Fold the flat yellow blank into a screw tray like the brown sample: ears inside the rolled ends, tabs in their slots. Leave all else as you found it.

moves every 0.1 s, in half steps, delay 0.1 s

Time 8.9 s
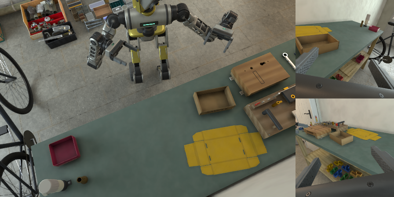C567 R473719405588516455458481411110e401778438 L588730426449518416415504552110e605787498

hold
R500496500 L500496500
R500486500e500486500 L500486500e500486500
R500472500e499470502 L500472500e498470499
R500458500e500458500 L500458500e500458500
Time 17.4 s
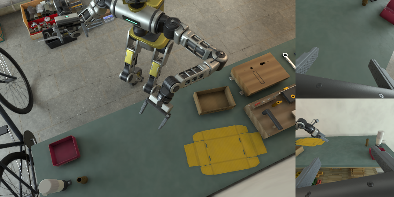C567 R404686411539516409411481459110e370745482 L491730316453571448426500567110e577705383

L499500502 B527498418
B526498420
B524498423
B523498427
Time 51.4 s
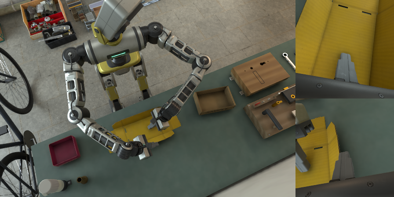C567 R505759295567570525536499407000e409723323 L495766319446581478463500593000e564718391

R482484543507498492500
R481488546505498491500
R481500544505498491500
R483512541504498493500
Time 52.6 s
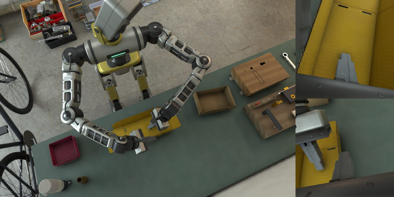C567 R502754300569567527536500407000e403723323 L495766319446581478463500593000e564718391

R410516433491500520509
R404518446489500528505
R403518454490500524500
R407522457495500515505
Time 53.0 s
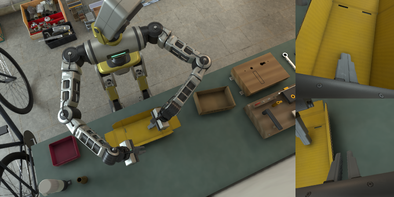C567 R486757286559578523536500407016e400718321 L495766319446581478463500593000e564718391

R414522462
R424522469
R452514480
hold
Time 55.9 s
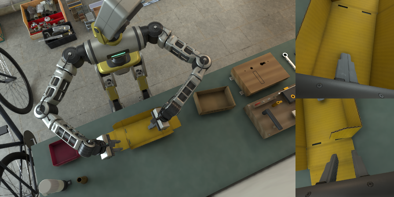C567 R454761295553582520536499407030e369719328 L495766319446581478463501593000e564717391

R441498580
R452500590
R462502593502500501496
R472504588
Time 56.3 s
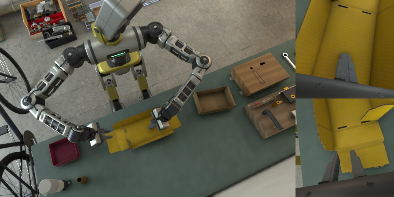C567 R441760311553582519535499406024e351717339 L495766319446581478463501593000e564717391

R484504577
R516506554
R546508527503498499508e523504476
R554506488e540510460 Le501498498
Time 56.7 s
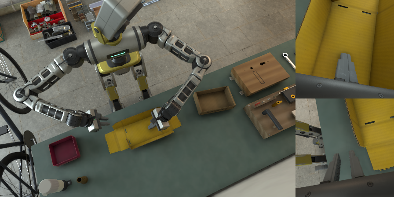C567 R439761328553582519535499406020e344715346 L495766319446581478463501593000e564717391

R545502458500500500520
R544502455
R548502469500500500503
R550502487
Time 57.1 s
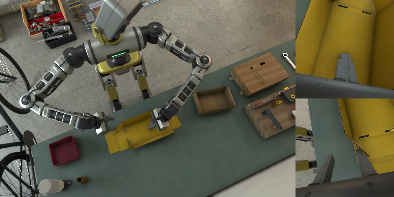C567 R449761323554582520536500407048e353717338 L495766319446581478463501593000e565716390

R547502496500500500485
R546502502
R542502505500500500471
R535502507
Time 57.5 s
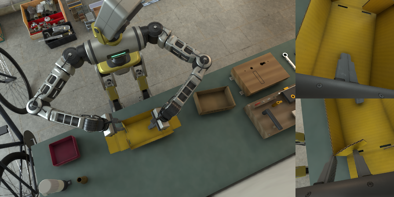C567 R459761322553582520536500407036e361719332 L495766319446581478463501593000e565716390

R530502510
R517502506
R504502501500500500532
R491502495
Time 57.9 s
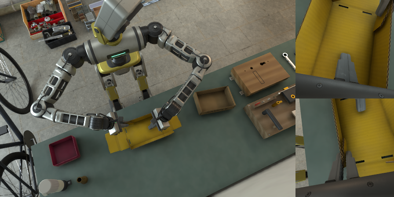C567 R464761323553582520536500407008e365720330 L495766319447582478463501593000e565716391

R478502489501500498540
R456502480503500499513
R443496473502502501489
R457468463500506500500
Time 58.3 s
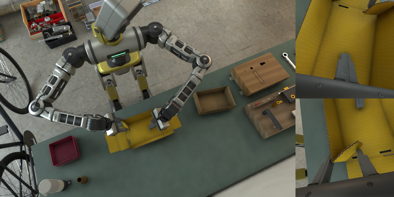C567 R460762321554582520536500407050e361720332 L495766319447582478463501593000e565716391

R488442454499512502471 L497520501
R525436454497520510500 L497506501503502499500
R557450461497526516483e564464458 L502490501503504499510
R581482476499528510500 L511462497502504501506
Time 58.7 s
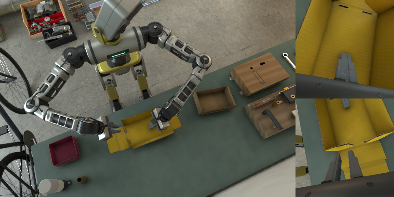C567 R456752313553583515527500404017e361715332 L495766319447582478463501593000e565716390

R592516490500528500500 L524434491500502500504
R577556502499524496500 L542432482
R553580506499516497500 L555442472500500500511
R527576507 L568458459
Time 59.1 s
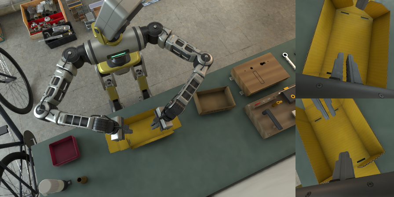C567 R473754310552585505508500400000e375714325 L500755317447582480465500594008e565712391

R511558504 L575474444500500500505
R502540501 L577494438
R499526502 L577508438
R497518501 L566526452
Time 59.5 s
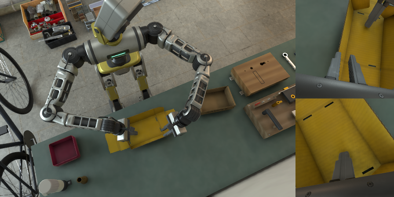C567 R477766311553585503505500400000e378720325 L516749306446582480465500594018e563709387

L552540468
L533556488
L516562501498498499503
L507544504
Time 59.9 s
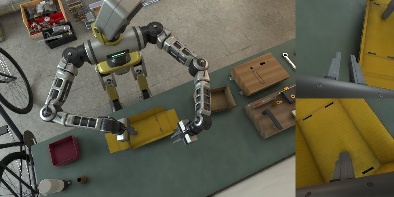C567 R477766311554584502505499400000e377720325 L527756299446582480465500594018e559713382

L504516501
L501502498
hold
hold
hold
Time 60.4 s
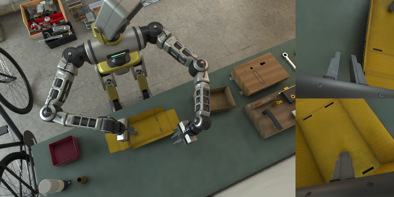C567 R477766311554584502505499400000e377720325 L528762300447582479464501593021e559715384

hold
hold
L501502496
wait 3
L490500526502500501506
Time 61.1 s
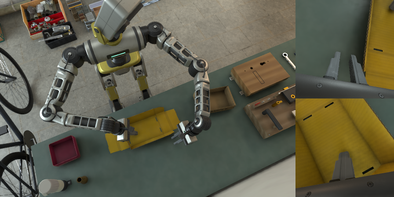C567 R477766311554584502505499400000e377720325 L528762300447582479464501593021e559715383

L477500551502500501525
L466502552
L457504537500502500506
L451504516
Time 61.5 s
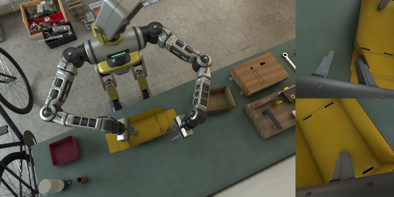C567 R477766311554584502505499400000e377720325 L522762308447582479464500593052e564716390

L451502503502500501485
L451502495502500501500
L457500490500500500467
L464500488
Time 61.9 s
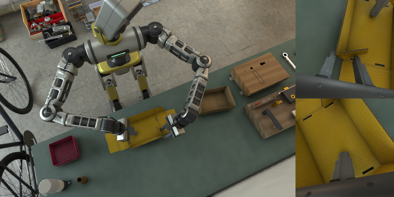C567 R477766311553584502505499400000e377720325 L513762309447582479464500593025e564716390

L466502489
L480502491
L493502496499502502528
L504502501
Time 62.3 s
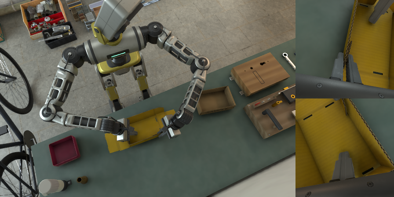C567 R477766311553585502505499400000e377720325 L508762308447582480464500593008e562716387

L515502507500500500540
L538500512500498500514e517494520
L553500519500500500493e522492528
L564500537
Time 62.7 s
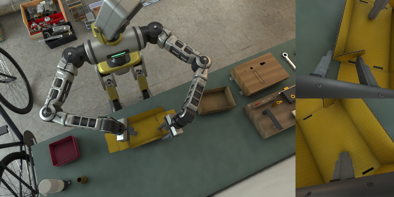C567 R477766311553584502505499400000e377720325 L513762310447582479464500593050e564716389

L562500556502500501481
L548498574
L529496587500500500495
L507496595
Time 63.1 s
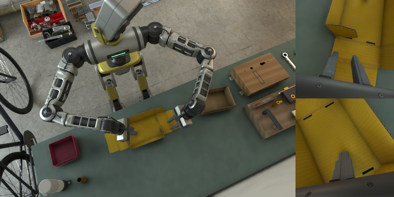C567 R477766311553585502505499400000e377720325 L524761323447582480464500593025e571715402

L492498598500500500497
L477500598
L467502595
L464504585
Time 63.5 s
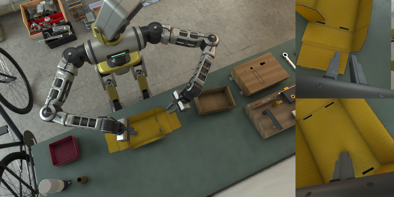C567 R477766311553585502505499400000e377720325 L521760344447582479464501593022e577713421

L461504569
L452506531e499496502
L446508491502500501507e496502459
L466506455
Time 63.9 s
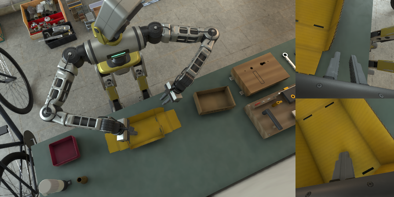C567 R477766311553585502505499400000e377720325 L512761355447582479464501593022e578712430

L494502441502500501519
L496500440
L484500445500502500503
L472502455
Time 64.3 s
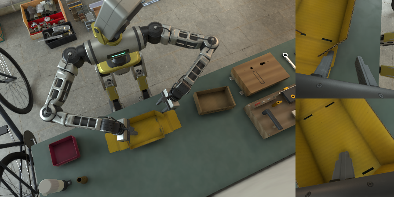C567 R477766311553585502505499400000e377720325 L508762344447582480464499593051e577713418

L467502466500500500485
L462502473
L464500476499500502460
L468500481497500501473
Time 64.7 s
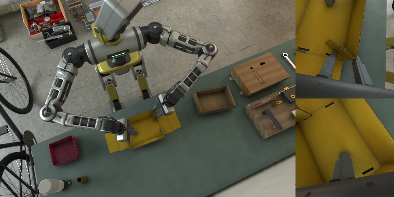C567 R477766310553585502505499400000e377720325 L502762338447582481465499594023e574715407

L472502489
L483502494
hold
L501502498502500501497
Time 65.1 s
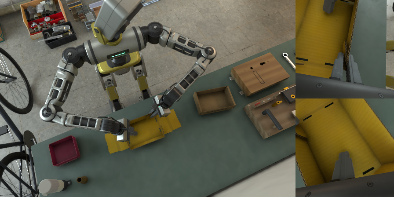C567 R477766310553585502505499400000e377720325 L497762336447582480465500594008e572715403

hold
L500502500500500500500
hold
hold
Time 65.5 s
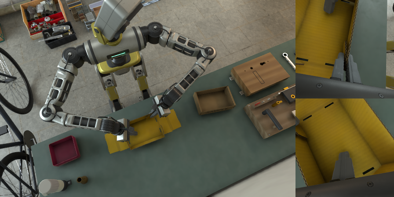C567 R477766310553585502505499400000e377720325 L497762335447582479464500593007e572715403

L511502504502500501532
L525502508502502501540
L548502515502502501540
R499518502 L560500517500498500507
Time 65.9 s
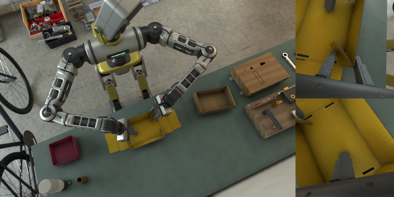C567 R477766311554584502505499400000e377720325 L500762337446582480465500594048e572715405

L560500509500488500500
L551500498500478500494
L541498484500470500500
L532498479500464500494e505486516
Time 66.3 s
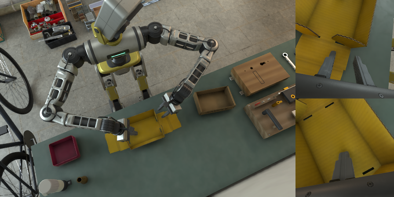C567 R477766311553584502505499400000e377720325 L512762338449582474454500589040e576714414

L526498477500462500500
L525500481500460500495
L524500483500460500500
L525500487500460500494
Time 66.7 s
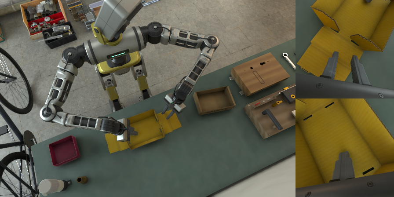C567 R477766311554584502505499400000e377720325 L518761334459582461431500573029e577712418

L528500492500462500500
L529502495500462500495
L530502497500460500500
L530502499502460501494
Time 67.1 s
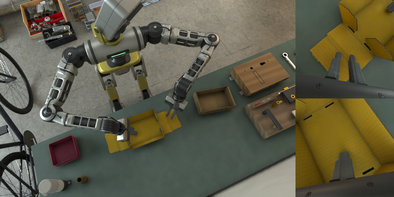C567 R477766311553584502505499400000e377720325 L524761333471582450414500550018e577712421

L530502499500460500500
L528502498500460500497
L527502500500460500500
L527504500500460500500
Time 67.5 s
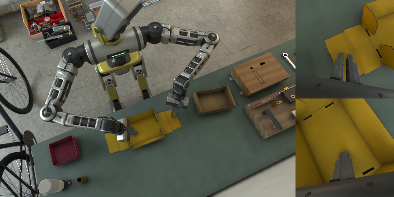C567 R477766311553584502505499400000e377720325 L530761333487582444403500523007e578712423

L527504502500462500500
L525504502502462501500
L523504499502460501500e499500485
L523506499500460500493e497500482
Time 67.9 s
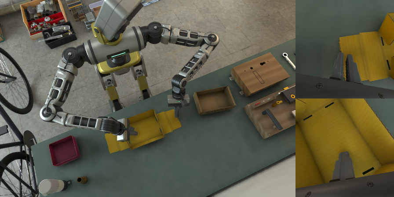C567 R477766311553584502505499400000e377720325 L535762333503582443400500494007e577713422

L523510501500460500500e496504480
L520514502500464500500
L513520500500474500500
L506526500500486500500
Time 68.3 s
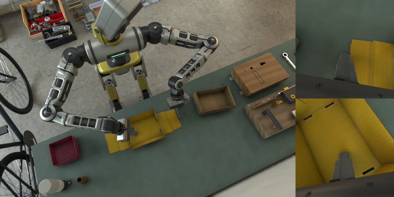C567 R477766311554584502505499400000e377720325 L539764334519582446405500468000e577714418

L503520499
hold
L501502498
hold
L499502497
L495502496
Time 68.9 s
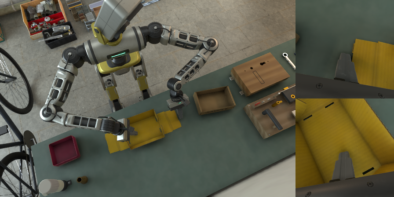C567 R477766311554584502505499400000e377720325 L540767334521582446407500464000e576716417

L490502493
L488502492
L489502490
L492502493
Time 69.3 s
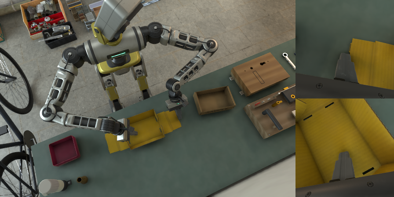C567 R477766311553584502505499400000e377720325 L538767333521582447407501464000e576716415

L494500494499502502500
L494494494
L494484494
L489474494
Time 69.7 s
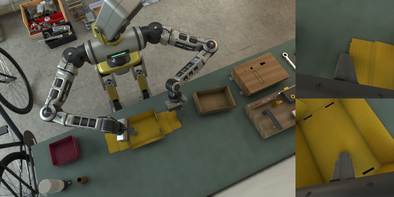C567 R477766311553585502505499400000e377720325 L538766332521582447407501464000e575716414

L487468494
L483462493
L480458491
L476456490
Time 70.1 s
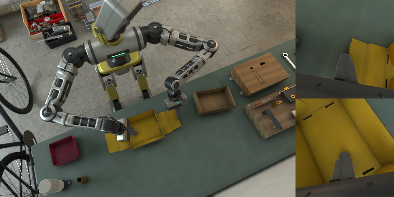C567 R477766310553585502505499400000e377720325 L536758332521582447407501464000e575714413

L472456489
L468458488
L469462486e490480467
L493486496
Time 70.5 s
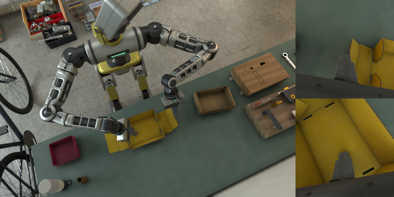C567 R477766310553585502505499400000e377720325 L531749330521582447406501465000e574711407

R501516503 L520512504
R502500501501500503500 L540540513
R501480498501500503514 L543554516
R493446496501492511500 L532552512
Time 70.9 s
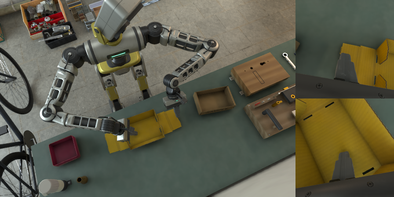C567 R477765311553585503505500400000e377720325 L535753331520582447406500465000e575711410

R480422496498484520532 L517544507
R473432493496478526500 L510544503
R471454493497478530532 L508542502
R471472491495478530500 L506526502
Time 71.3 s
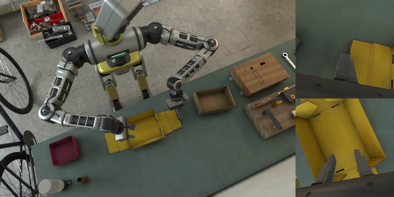C567 R473752309539592506517500401054e381712323 L539763333520582446406500465000e576715416

R470486490493478529532
R462500488493478529500
R463508486494482525500
R476508490495490515500
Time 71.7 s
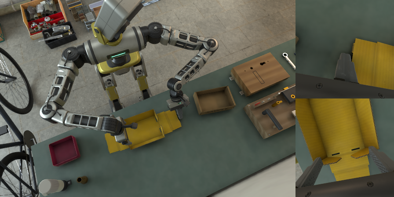C567 R466749307518598506532500405102e386706321 L539765333520582446406500465000e576716416

hold
hold
R500502500500500500500
hold
R500508500
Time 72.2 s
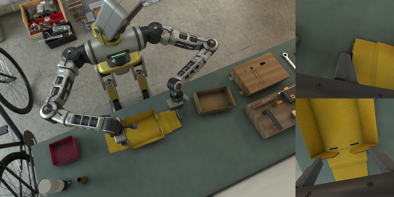C567 R464750306513599505535500406102e387705321 L539765333520582446406500465000e576716416

R497514501
R497516501
R497516501
R502512501
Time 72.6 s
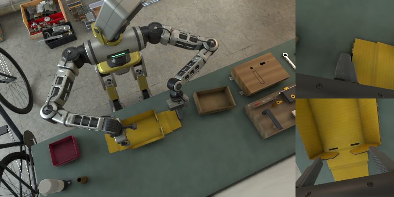C567 R463753306513599505535500406102e387706321 L539765333520582446406500465000e576716416

R501510503500500500485
R505514504
R509518505500500500482
R517528507
